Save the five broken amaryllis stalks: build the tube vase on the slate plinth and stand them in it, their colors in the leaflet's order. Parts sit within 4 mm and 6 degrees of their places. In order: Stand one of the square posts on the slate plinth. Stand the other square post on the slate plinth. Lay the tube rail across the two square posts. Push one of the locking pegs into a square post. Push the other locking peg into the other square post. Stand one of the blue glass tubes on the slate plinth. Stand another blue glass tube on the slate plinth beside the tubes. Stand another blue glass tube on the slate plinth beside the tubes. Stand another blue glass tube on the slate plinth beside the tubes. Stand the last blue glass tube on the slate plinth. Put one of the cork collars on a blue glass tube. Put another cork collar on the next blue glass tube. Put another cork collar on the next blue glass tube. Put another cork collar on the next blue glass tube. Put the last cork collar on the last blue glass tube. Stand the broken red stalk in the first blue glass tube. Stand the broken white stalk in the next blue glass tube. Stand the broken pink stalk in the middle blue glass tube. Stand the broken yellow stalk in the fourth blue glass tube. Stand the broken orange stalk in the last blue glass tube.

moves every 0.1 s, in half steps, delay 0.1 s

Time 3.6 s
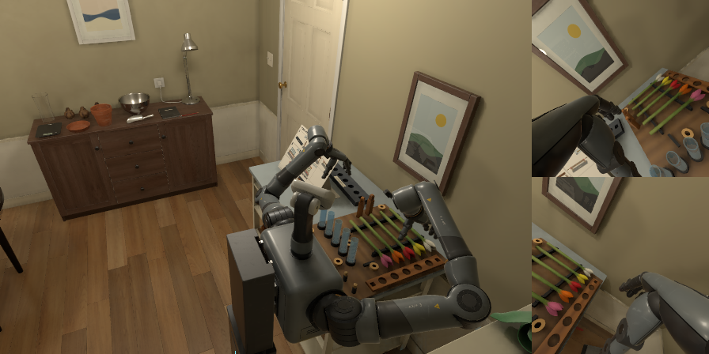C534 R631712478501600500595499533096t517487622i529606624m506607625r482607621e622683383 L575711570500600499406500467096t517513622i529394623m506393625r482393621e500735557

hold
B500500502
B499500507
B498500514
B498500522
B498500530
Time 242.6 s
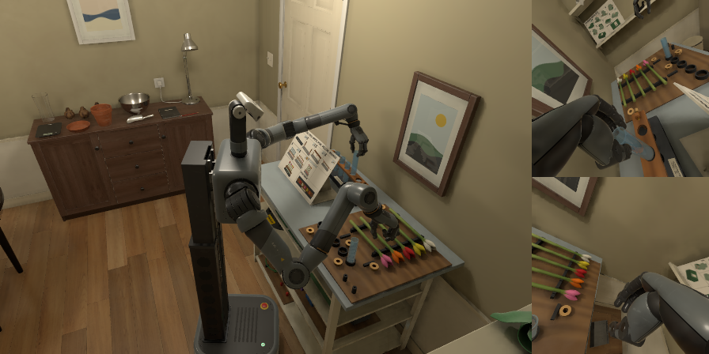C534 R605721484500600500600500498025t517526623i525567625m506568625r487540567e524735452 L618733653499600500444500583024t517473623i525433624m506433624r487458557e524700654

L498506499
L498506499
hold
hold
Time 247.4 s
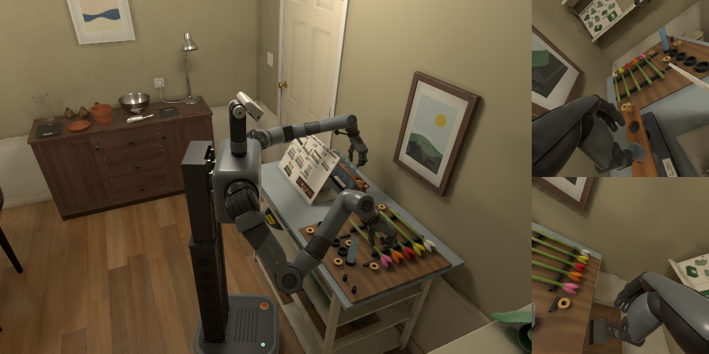C534 R601727477500600499600500498025t517526623i525567625m506568625r487540567e516739449 L618744648496600503443495582043t516482623i526424625m506423624r487460567e523705653

R467558428 L512494385521492518500
R472546447 L509500386521492514500
R481530465 L507502388520494509500
R489514483 L502502388519494505500e533498467
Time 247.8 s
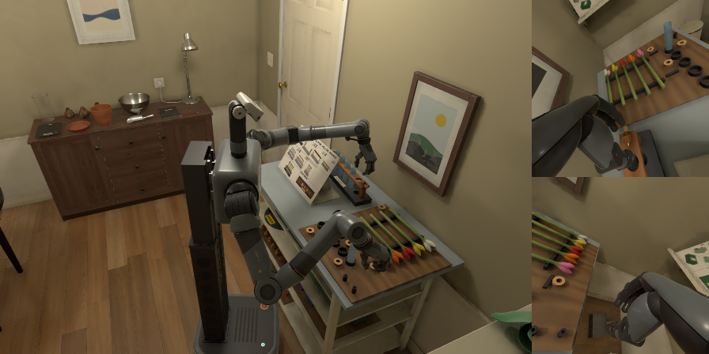C534 R594739462500600500600500498025t517526623i525567625m506568625r487540567e500744444 L620741624483597518441475576043t516482623i526424625m506424625r487460567e530705647

R498504495 L500502387519492500500
L497502386518492496500
L493502385517494493500
L489500385514494490500
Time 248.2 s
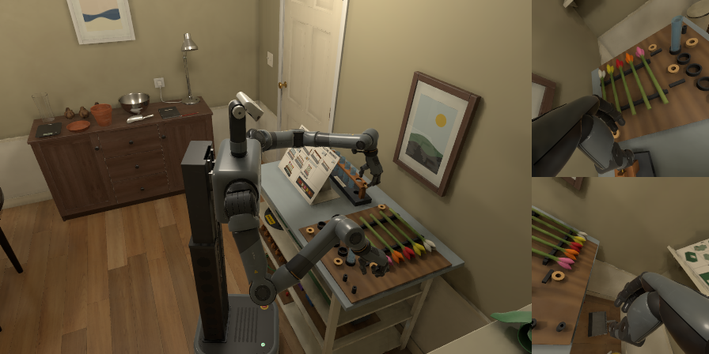C534 R593740460500600499600500498025t517526623i525567625m506568625r487540567e497745443 L621742601480593531437463568043t516482623i526424625m506424625r487460567e538705640

L483500388513494488500
L478500390511496487500
L476500391508496484500
L471500392505496481500
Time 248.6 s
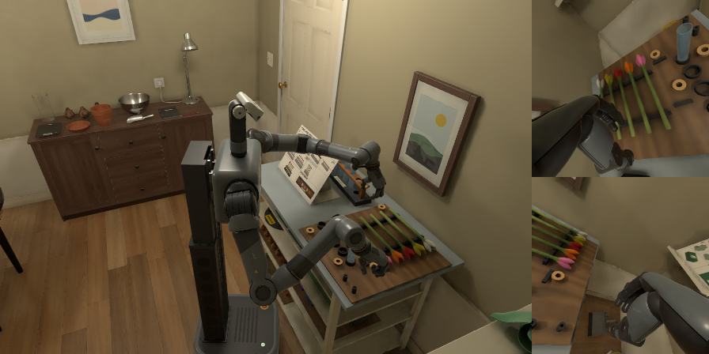C534 R593740460500600499600500498025t517526623i525567625m506568625r487540567e498745443 L618742576486590540431462561043t516482623i526424625m506424625r487460567e543708630

L467502392503496480500
L462500395501498479500
L457500397499500478500
L450500399495500479500e511512459
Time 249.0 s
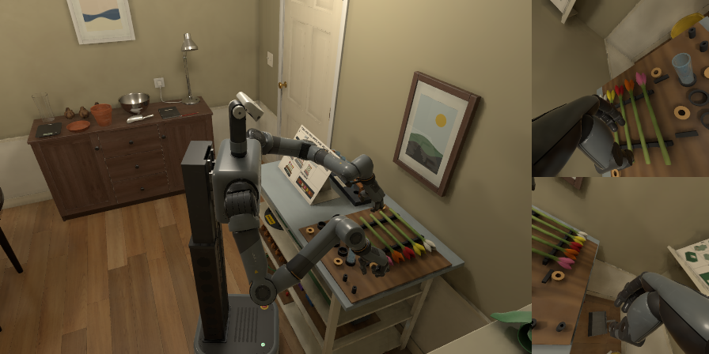C534 R593740460500600499600500498025t517526623i525567625m506568625r487540567e498745443 L611742553498590543424471558043t516482623i526424625m506424625r487460567e547711621

L446500402493500478500e508512460
L443500405491502478500e505516457
L442502407491502478500e502520454
L445514416492502480500e501518456
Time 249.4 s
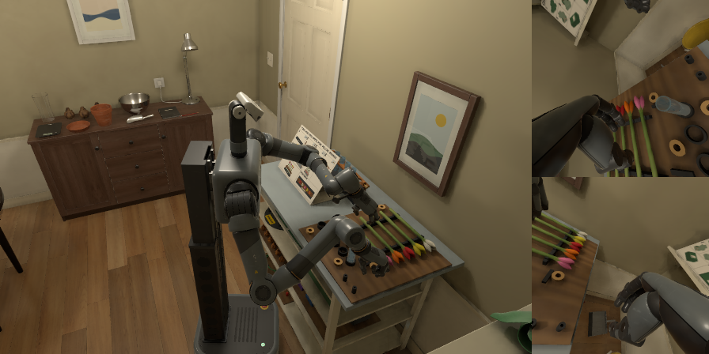C534 R593740460500600499600500498025t517526623i525567625m506568625r487540567e498745443 L601741531514591539421487559043t516482623i526424625m506424625r487460567e549714611

L453524430493502485500
L471534456495502490500
L489538483
L498524499498500499500
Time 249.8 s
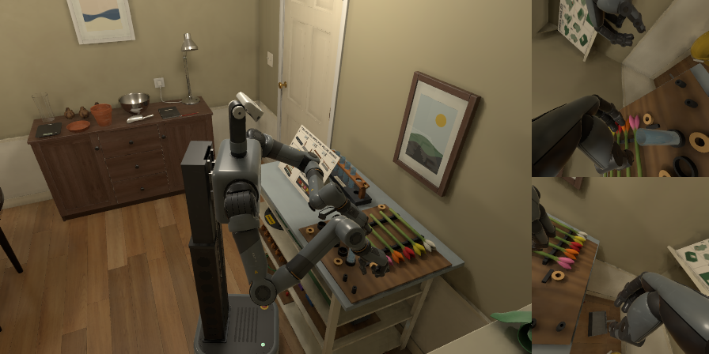C534 R593740460500600499600500498025t517526623i525567625m506568625r487540567e498745443 L591746516525591534420499560043t516482623i526424625m506424625r487460567e548718603

L499508502
hold
hold
hold
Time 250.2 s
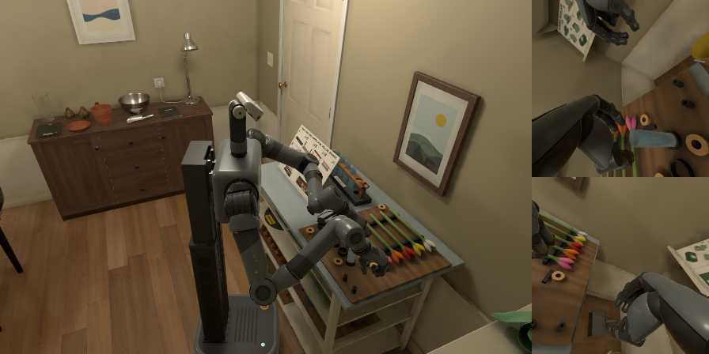C534 R593740460500600499600500498025t517526623i525567625m506568625r487540567e498745443 L591749516525591534420500560043t516482623i526424625m506424625r487460567e548719603

L500500500
hold
hold
L499520496
L500540494499500502500
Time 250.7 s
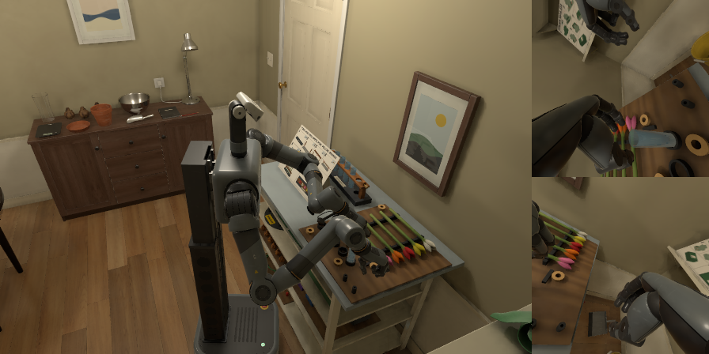C534 R593740460500600499600500498025t517526623i525567625m506568625r487540567e498745443 L591749516525591534420500560043t516482623i526424625m506424625r487460567e548719603

L499546496
R500500500 L501540498
L500524500
L500506500500500500500
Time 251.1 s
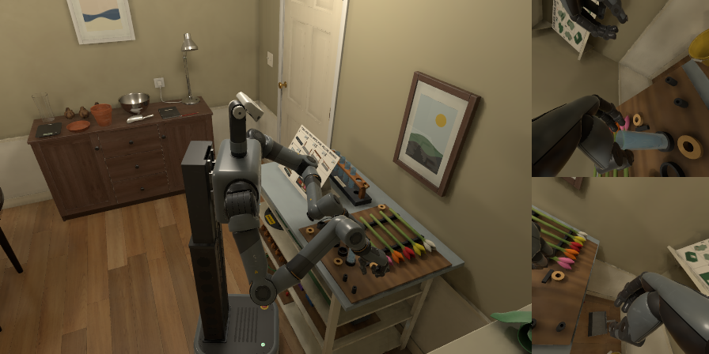C534 R593740460500600499600500498025t517526623i525567625m506568625r487540567e498745443 L591758515524591534420499560043t516482623i526424625m506424625r487460567e546722603

hold
L500500500
Lt500497500i500503500m500503500
Lt500492500i499508500m500509500
Lt500488500i499512500m500512500
Lt500498500i500503500m500502500
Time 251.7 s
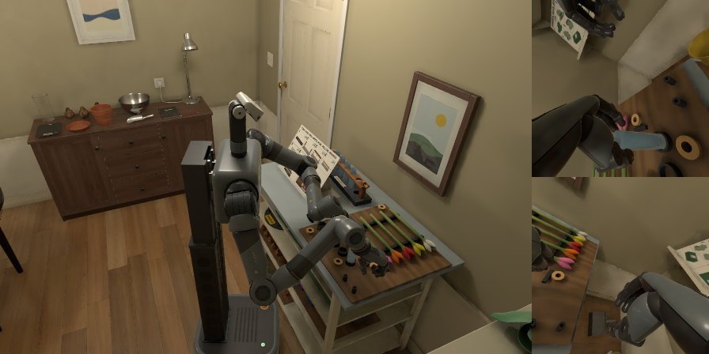C534 R593741460500600499600500498025t517526623i525567625m506568625r487540567e498745443 L591759514524591534420499560037t516480623i526427625m506427625r487460567e546723603

Lt501495499i500502499m500502499r500500499
Lt502489497i500503498m500505497r500500497
Lt502481495i499508498m500509496
Lt501484496r500500497
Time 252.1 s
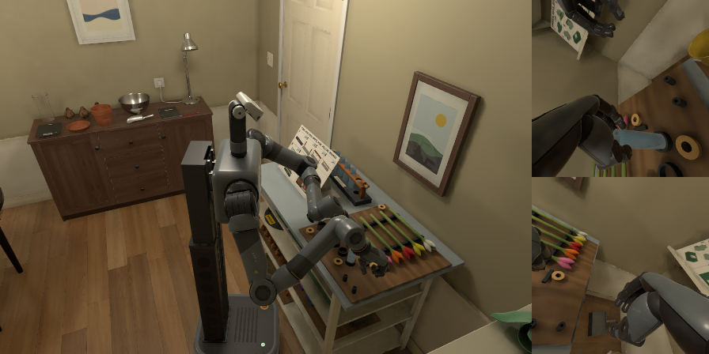C534 R593740460500600499600500498025t517526623i525567625m506568625r487540567e498745443 L591759514524591534420499560026t517474623i525432624m506431624r487460566e546723603

Lt500490498i500505499m500507498r500500497
Lr500500497
Lr500500497
Lr500500497
